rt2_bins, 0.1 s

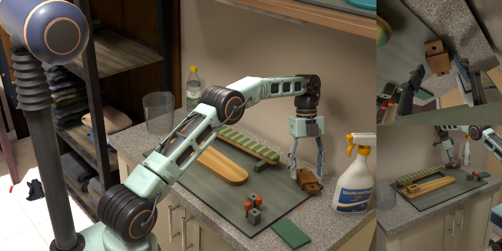R 651 -71 60, -17 -30 -94, 87 -50 0, 78. Base. Camera -314 -647 865, 54 66 -51, 77 -64 -1

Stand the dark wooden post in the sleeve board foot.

0 128 127 124 128 128 128 111 128 128 128
